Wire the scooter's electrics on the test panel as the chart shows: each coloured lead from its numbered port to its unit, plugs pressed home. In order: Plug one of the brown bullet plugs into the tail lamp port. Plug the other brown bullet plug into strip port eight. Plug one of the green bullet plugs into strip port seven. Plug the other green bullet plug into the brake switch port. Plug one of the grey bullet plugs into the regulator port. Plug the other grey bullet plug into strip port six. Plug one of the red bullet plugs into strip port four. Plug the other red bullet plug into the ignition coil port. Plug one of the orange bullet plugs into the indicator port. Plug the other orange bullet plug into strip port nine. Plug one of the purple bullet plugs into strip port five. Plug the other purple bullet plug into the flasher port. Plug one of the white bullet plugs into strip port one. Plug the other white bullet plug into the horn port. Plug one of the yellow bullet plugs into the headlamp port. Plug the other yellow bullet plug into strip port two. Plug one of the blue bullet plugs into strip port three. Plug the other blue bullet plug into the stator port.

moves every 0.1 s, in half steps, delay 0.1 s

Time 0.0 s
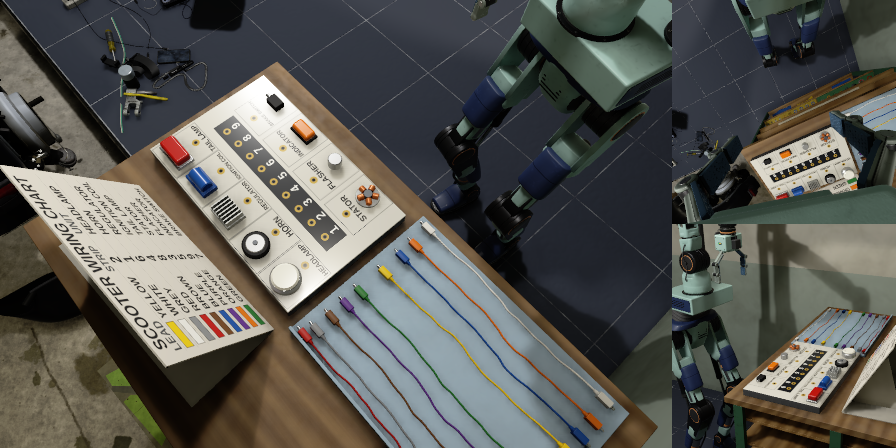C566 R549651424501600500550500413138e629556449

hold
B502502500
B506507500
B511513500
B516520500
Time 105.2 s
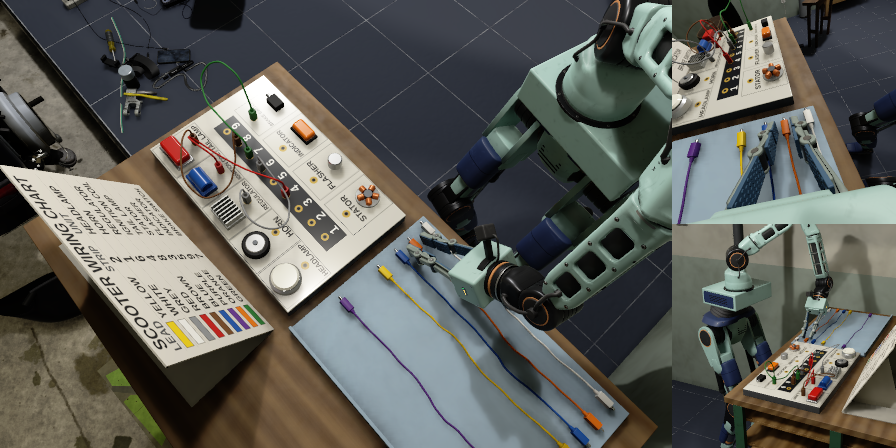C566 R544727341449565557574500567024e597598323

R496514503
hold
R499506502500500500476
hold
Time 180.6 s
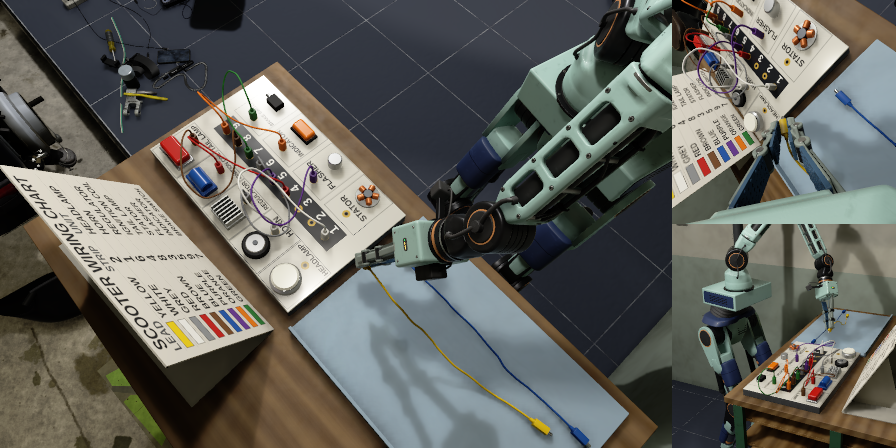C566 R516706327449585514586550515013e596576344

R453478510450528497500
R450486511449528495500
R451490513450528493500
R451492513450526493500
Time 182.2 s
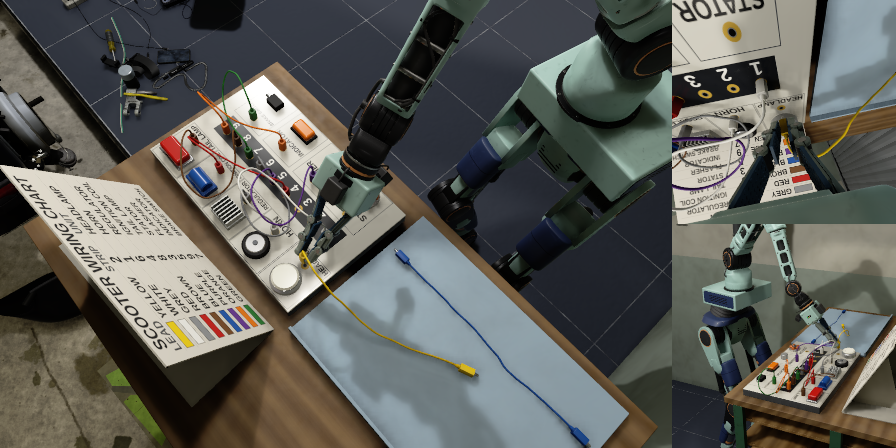C566 R491715335456577454573500431013e557582382

hold
hold
R501512498498500499500
R502524496496500500500
R499522497
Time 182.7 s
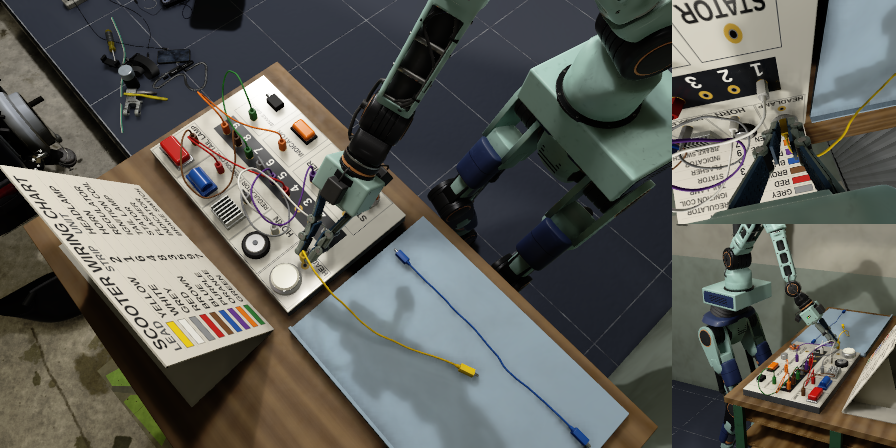C566 R491716335457577453573499431013e556583382

R500514500
R500510500
R500512500
R500514500
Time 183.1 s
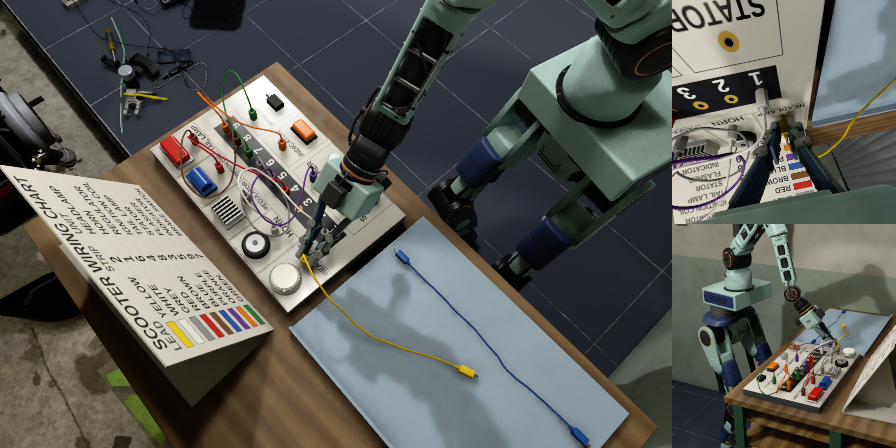C566 R491720335456576452573498431013e553586381

R500516500
R500520500
R500522500
hold
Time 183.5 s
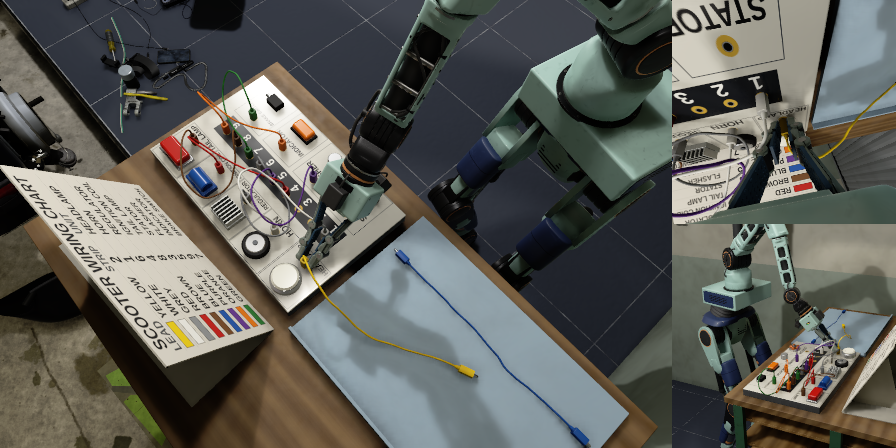C566 R491722335456575452573498431013e552588379

hold
R500508500
R500504500
R500500500
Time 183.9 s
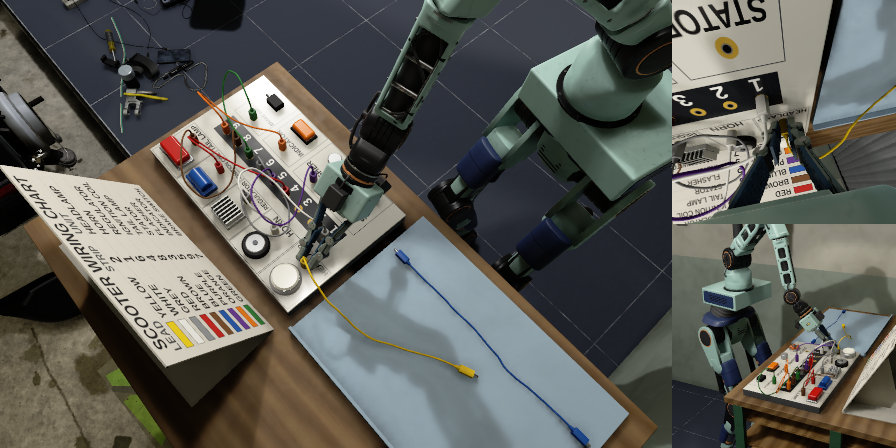C566 R491723335456575452573499431013e552588379

R502498501
hold
hold
R502498501501500498514
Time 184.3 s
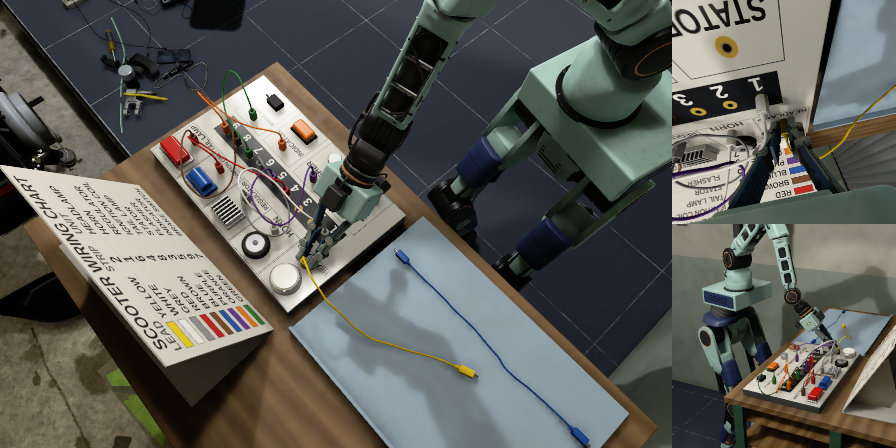C566 R491723335456576452573499431013e552587380

R502498501501498498507
hold
hold
R503492504
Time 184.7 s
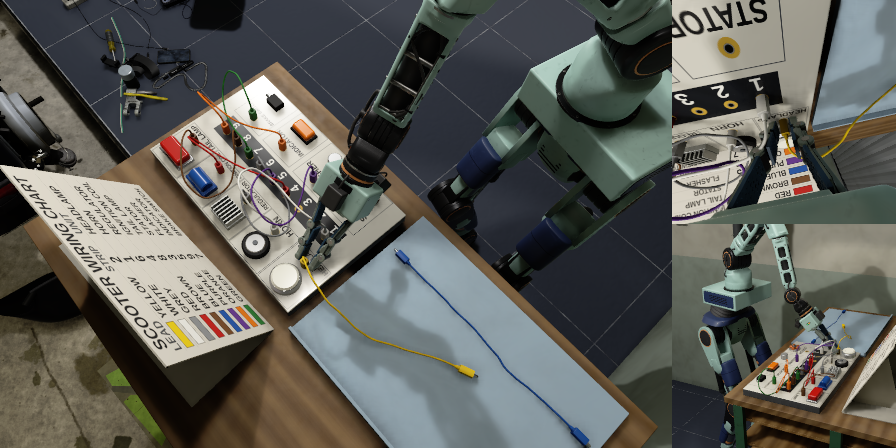C566 R491722335457577452573498432020e552587380

R510478512
R513476513e516480521
R509488509e503490535
Re491502545
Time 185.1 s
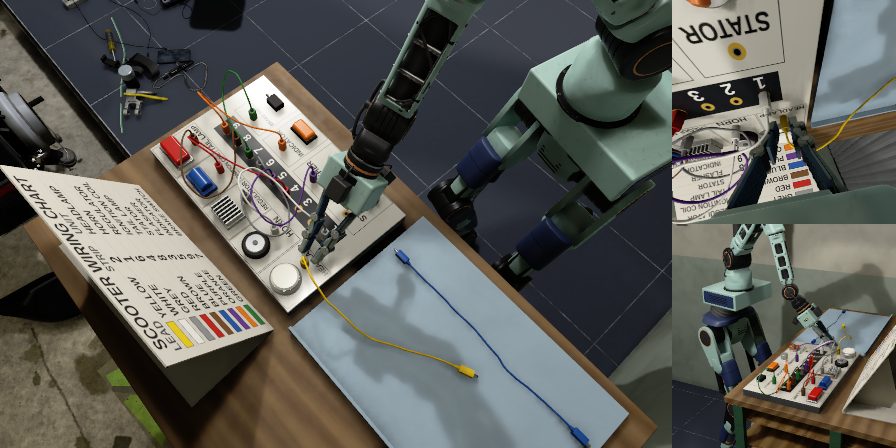C566 R493718337457576452573498432020e554584385

Re488508547
Re488508547
Re488508546
Re490510542
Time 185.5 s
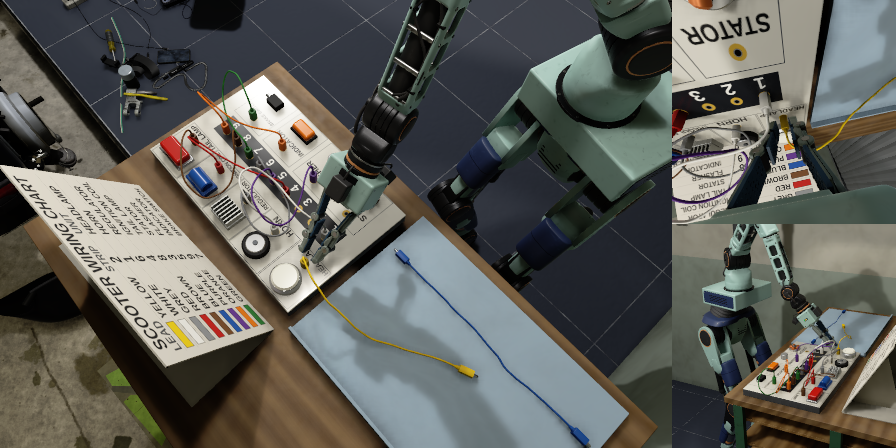C566 R493718337457577452573498432020e552585395

R508478506500500500504e510492543
R521438517
R526408520497502496500
R524398514495506488500
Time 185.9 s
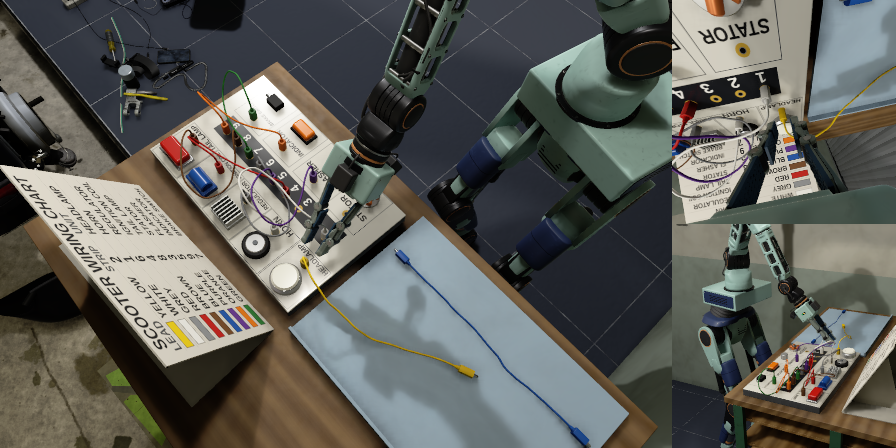C566 R497707339457577452572497431024e560578405

R513402509496510478500
R505406507494514468500e539502606
R504410502490518462500e522512585
R513422488489520454500e506512550
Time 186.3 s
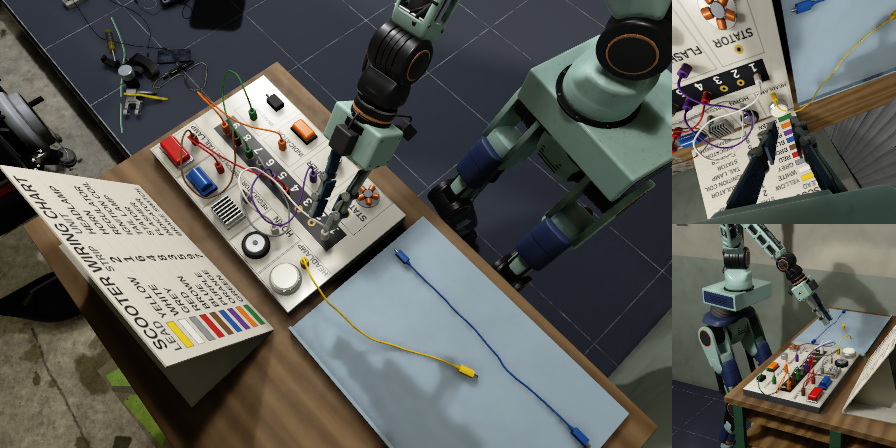C566 R499686341469583453562480424024e570575424

R521444475491522451500e492512516
R539484457492522449500e475514487
R555518445494524450500e462518470
R563538436498526450500e453522461
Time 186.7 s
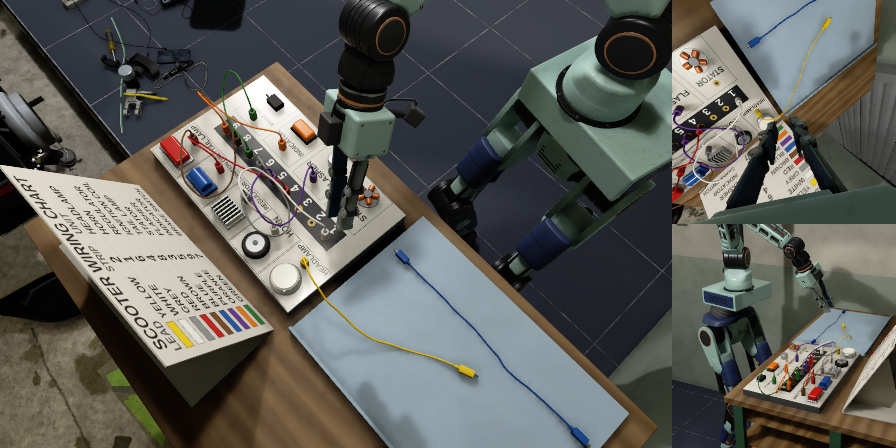C566 R506680334490587452541460418024e568577424

R570546432501526449500e447526454
R567546433503526450500
R570548432504526446500
R570550432508526448500
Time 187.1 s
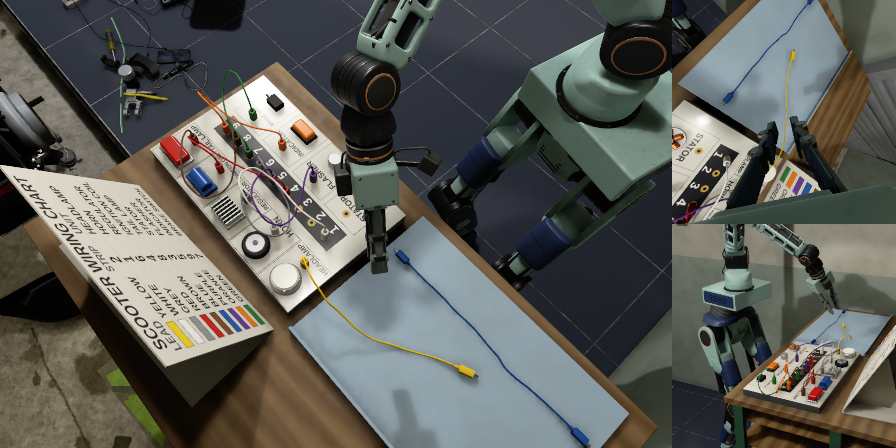C566 R522691318518586453501452412024e554584411

R572550433510524449500
R572546433512524450500
R569548434513524451500
R563556436515522452500e452572440
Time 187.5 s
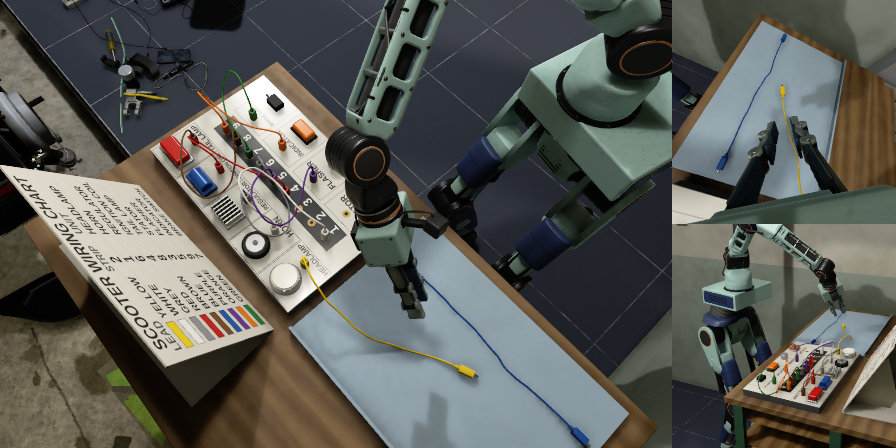C566 R538702303542579456468467411024e544595397

R561564441517520453500e453584441
R552572450518520455500e460588442
R544572457517516462500e467588445
R530556470511510474500
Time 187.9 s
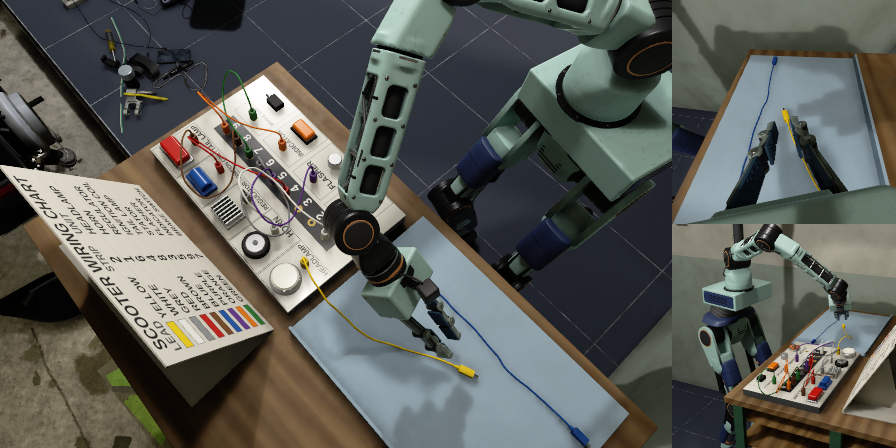C566 R549715293560568458450492414024e536610387

R518536482506506487500
R508516493502504496500
hold
hold
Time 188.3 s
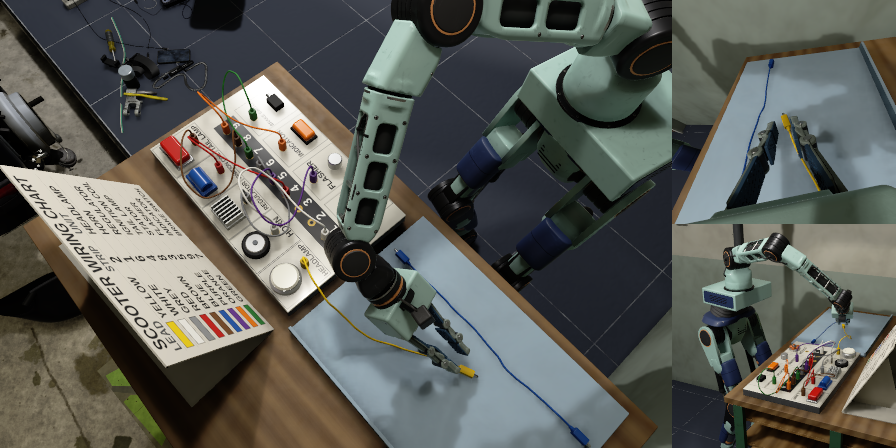C566 R553722289565564459446500416024e533620381

hold
R507504495502494501500
R513508488502488501500
R518516482501484503500
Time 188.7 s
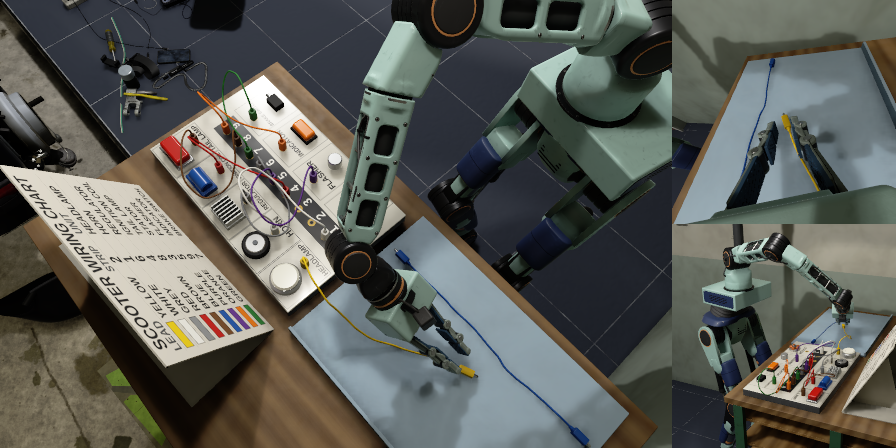C566 R554722288566565462450500413024e533621378

R521520481501484503500
R516522486501488503500
R508520493
R505516498
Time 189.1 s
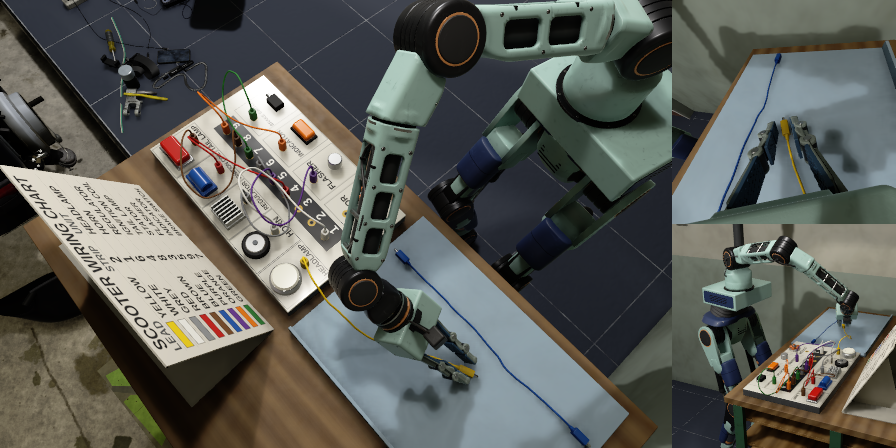C566 R557727285568566468458500409024e534624372

R503512499500500500500
hold
R500504500500500500497
R500504500500500500490
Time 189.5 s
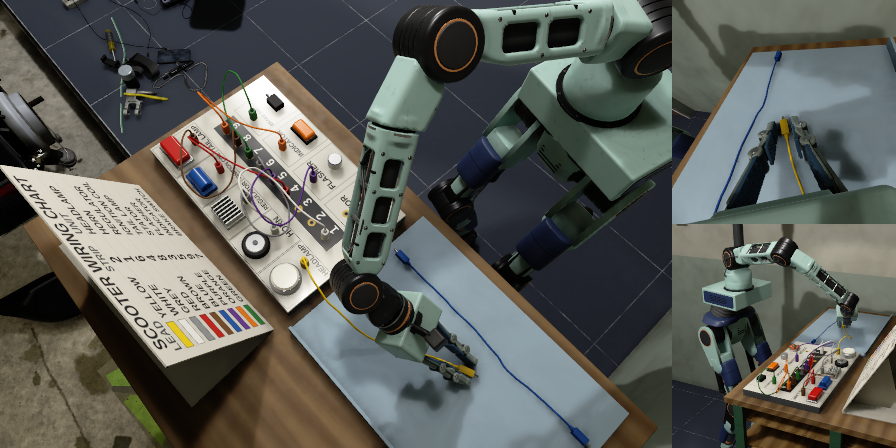C566 R558728285568566468458500409024e534626371

R500504500500500500490
R500502500500500500485
R500502500
hold
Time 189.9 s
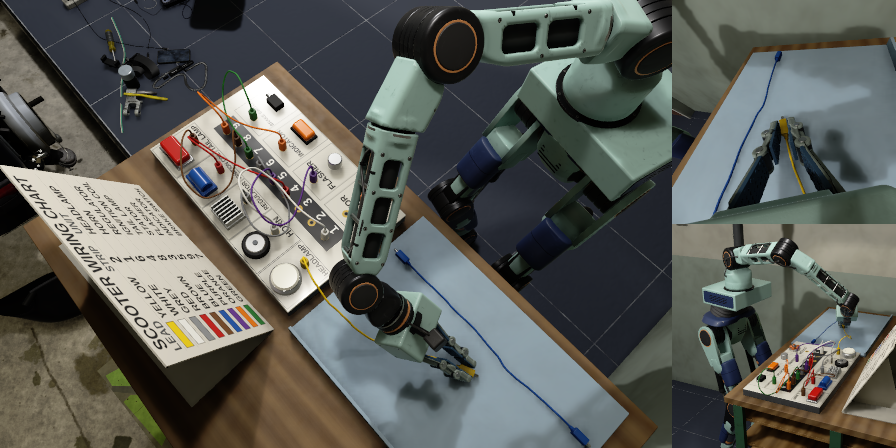C566 R558728285569565468458500409014e534626371

hold
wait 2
R500486500498500504500
R498464504496498512500
R487434516490494524500
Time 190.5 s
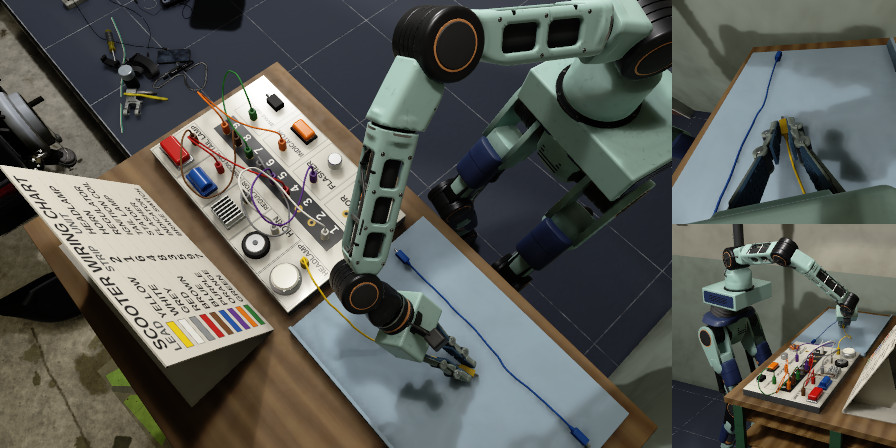C566 R558726285567567468458499409013e535622372

R476414530487488536500
R463408547485484544500e543382562
R454410555485482548500
R451412563485480548500
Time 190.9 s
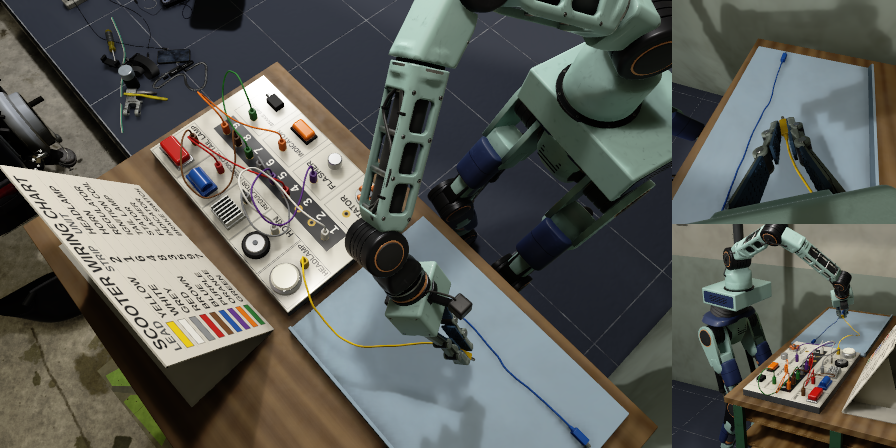C566 R551708293548580465470477407013e544595386

R451416563488480547500
R448428568490478551500
R446446572493478550500
R440464580495478551500
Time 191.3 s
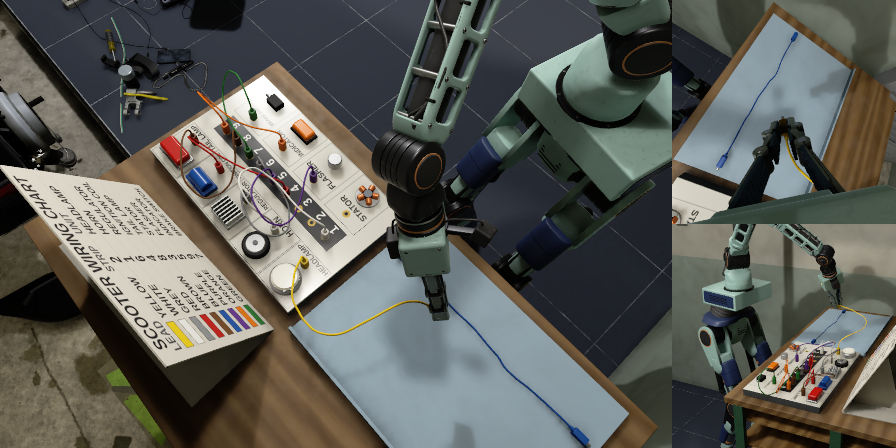C566 R540691308520590462497462408013e562575399

R437476585497478555500e574454553
R438482588500478554500e571462546
R435484590502478555500
R436488589504478555500
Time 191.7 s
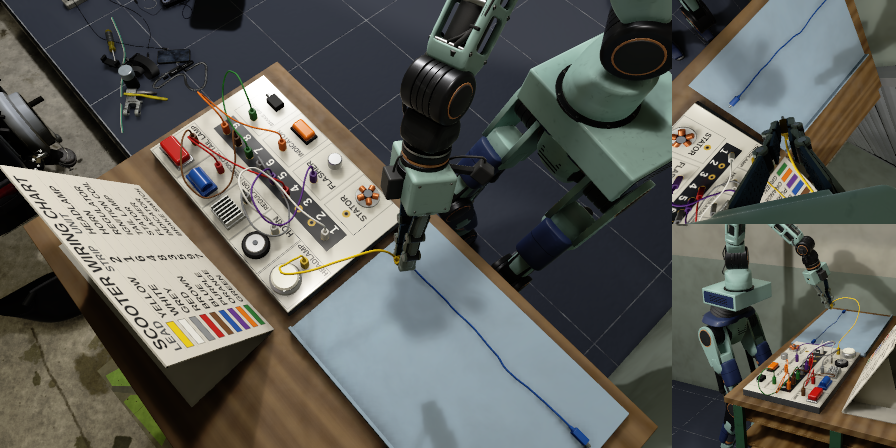C566 R526686326489591460528464411013e578566409

R437494587506478555500
R437508585509480554500
R438522579508482551500
R437536572508486542500
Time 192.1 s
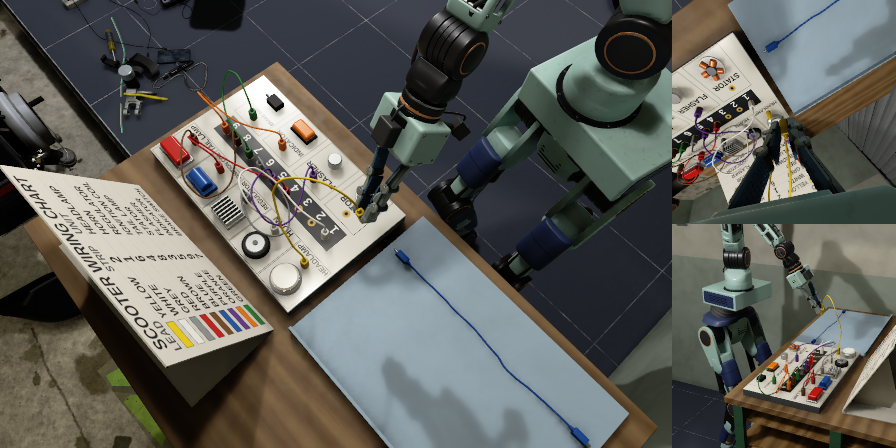C566 R514685343463584460551482416013e585564412

R438550565508492529500
R445570551505496516500
R454584533504500506500
R464592513
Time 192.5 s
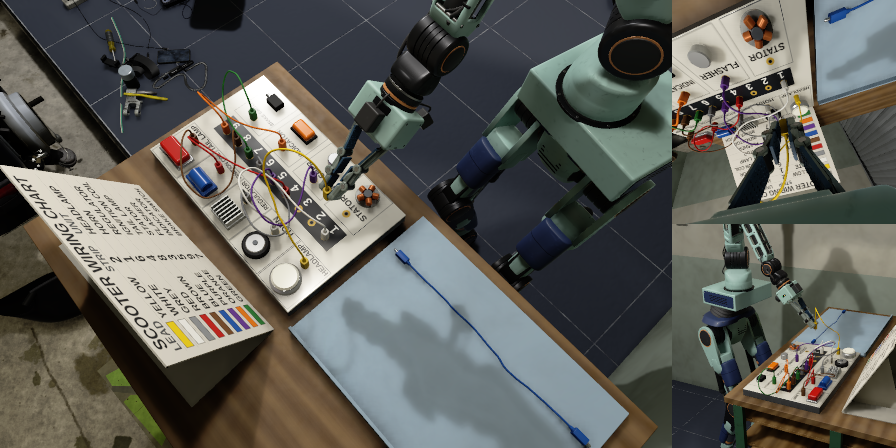C566 R501696356448575459560498420013e575568411

R473584496
R483564489
R489538490
R496518494
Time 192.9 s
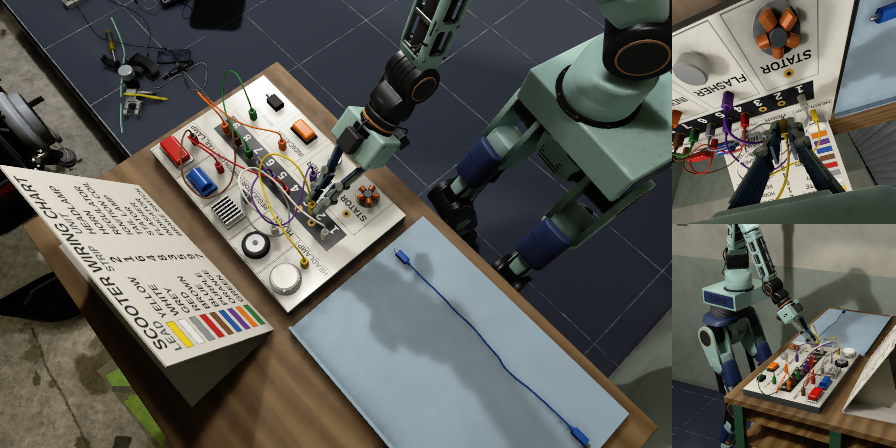C566 R494714357447575460560500420013e557581408

hold
hold
hold
hold
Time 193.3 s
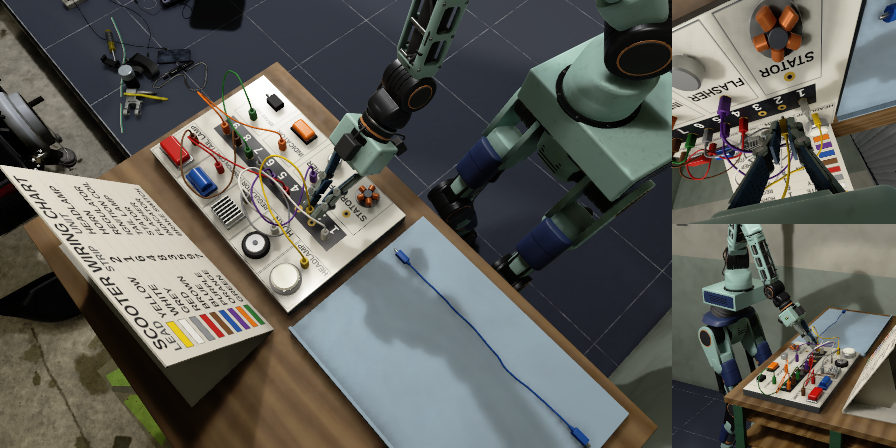C566 R494715357447575460560500420013e556582407

hold
R501512498
R502524496
R500524496
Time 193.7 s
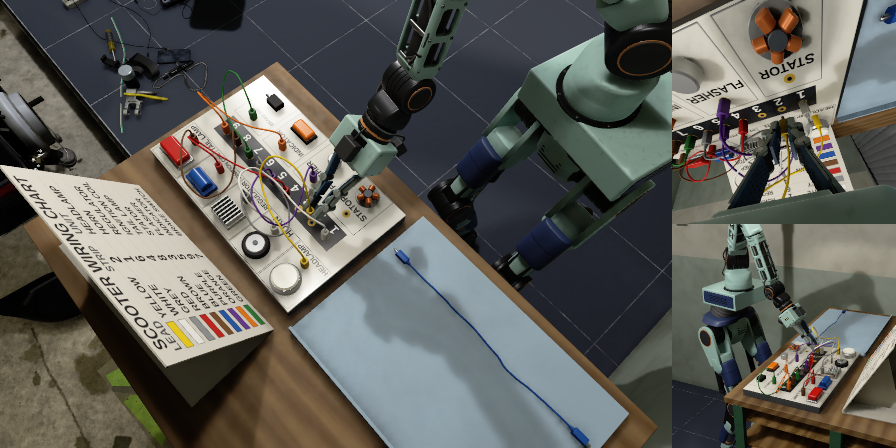C566 R494718356447575460560499420013e554583406

R501516498
R502510501500502500500
R500510500
R500514500
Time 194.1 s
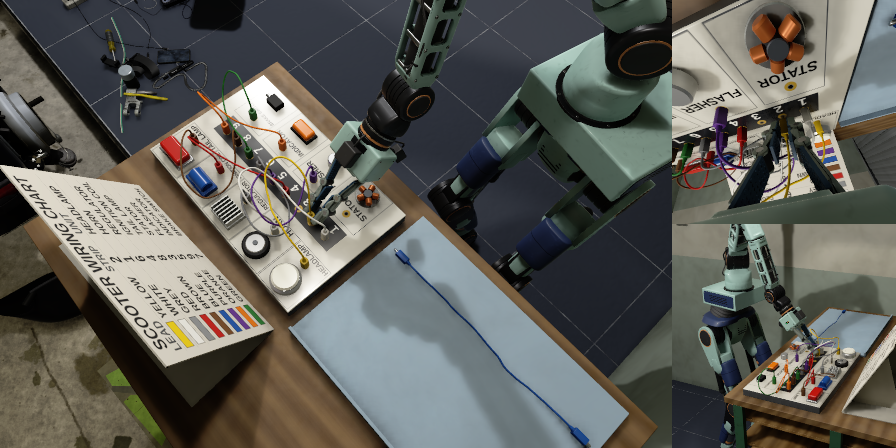C566 R494720356447575460559500419013e553585406

R500518500
R500520500
R500520500
R500516500
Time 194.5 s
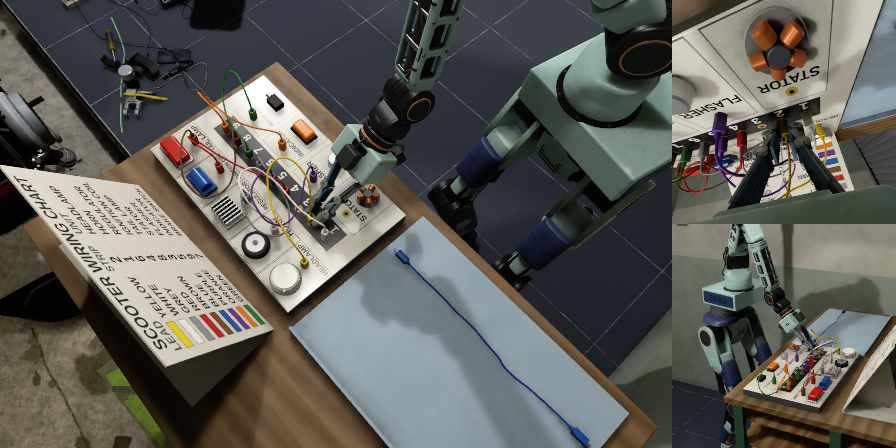C566 R494723356446574460559500419013e550587405

R500512500
R500508500
R500504500
R500500500
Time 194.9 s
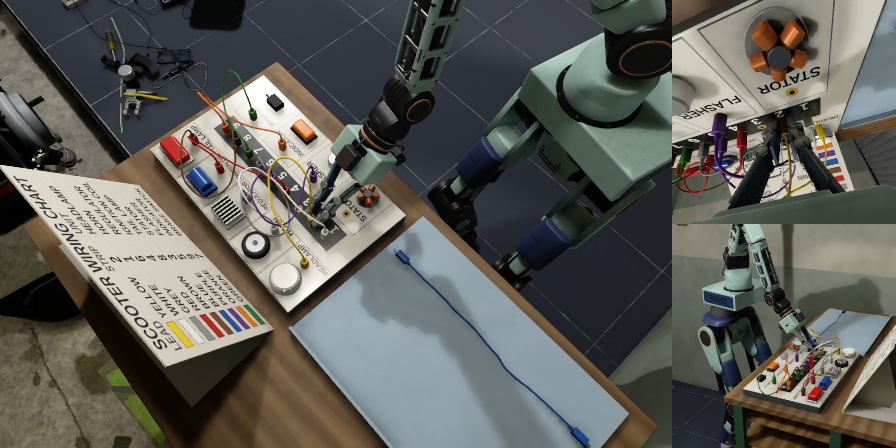C566 R494723356446574460559500419013e551587405

R500498500
R500496500
hold
hold
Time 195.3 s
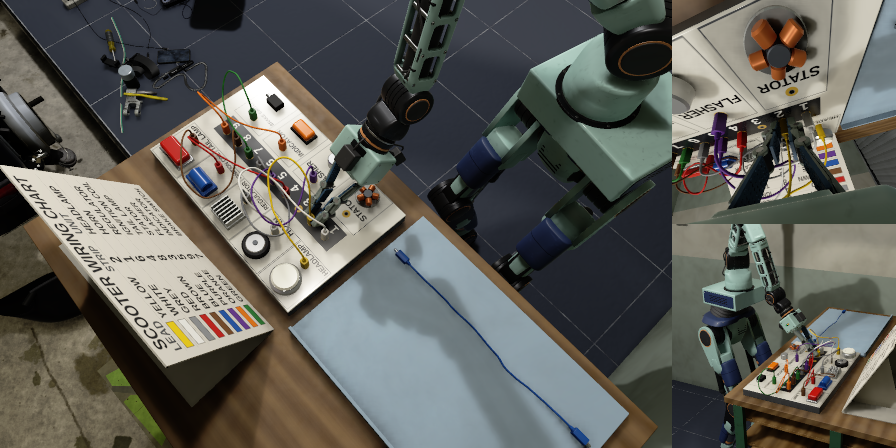C566 R494723356447575461559499419013e551587405

R500496500498500499514
R500496500498500499507
R502498501
hold
R507494504
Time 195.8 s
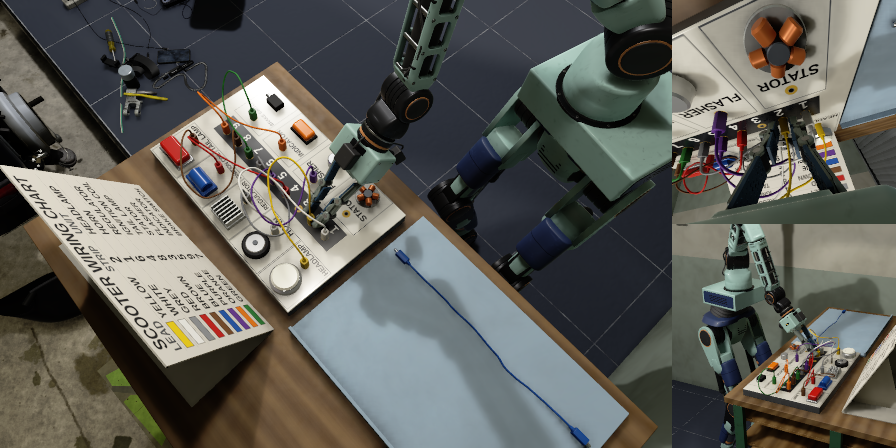C566 R494722356447575460559499419020e551587406

R517478511
R532452512502500501504
R552424508502498501500
R562412497508494502500
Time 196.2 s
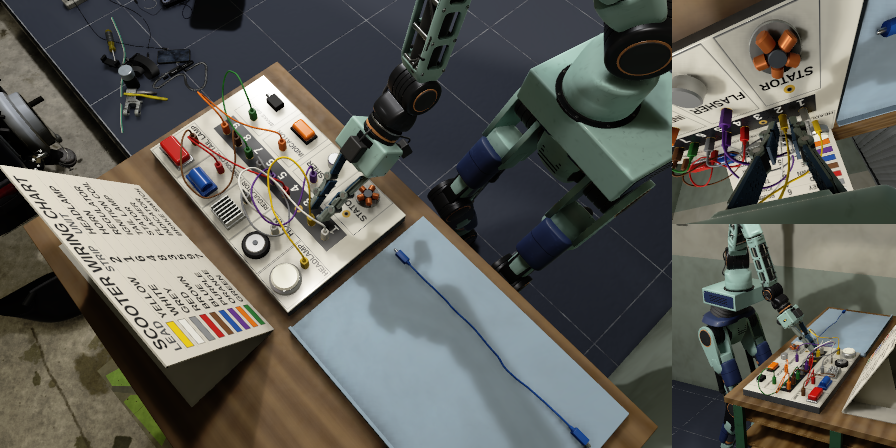C566 R500714358447575460559499419023e562577406

R558414487518490504500
R548426479528486507500
R531446482530486508500
R521456486530484506500
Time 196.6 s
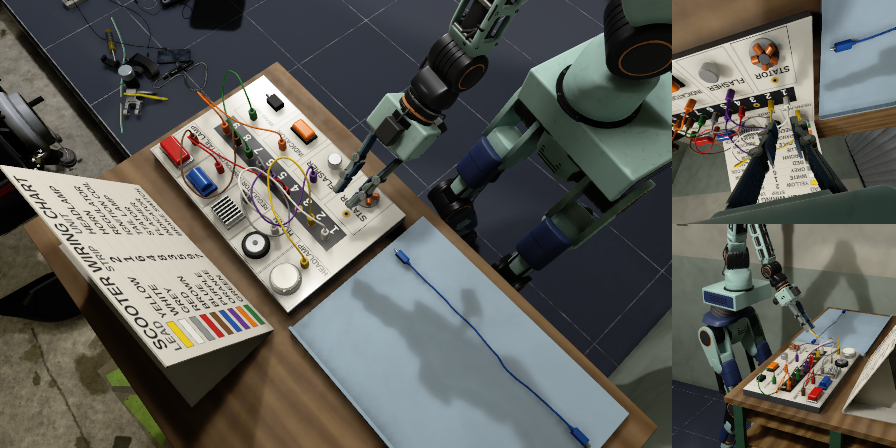C566 R511697355446578468565514425024e585562395

R517462488529484505500
R511472492520490505500
R507482495512494504500
R502488496509496500500
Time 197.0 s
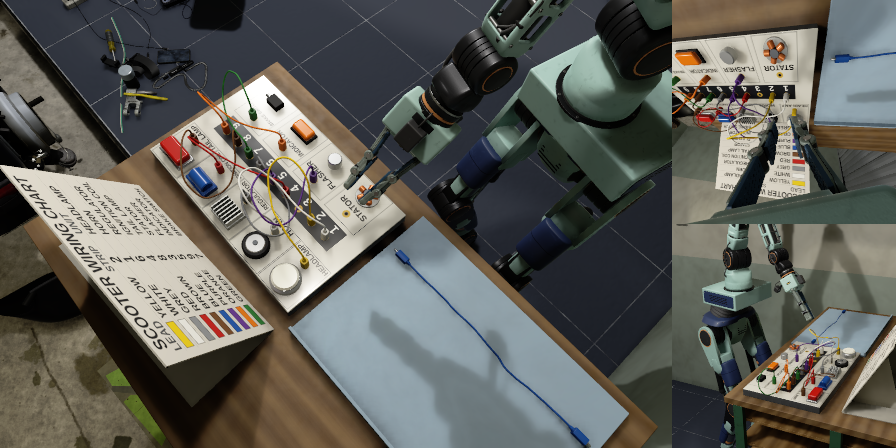C566 R514690354446581476570528435024e595559389

R501490498509496500500
R503490499508496502500
R503490499508496502500
R504490497506496501500
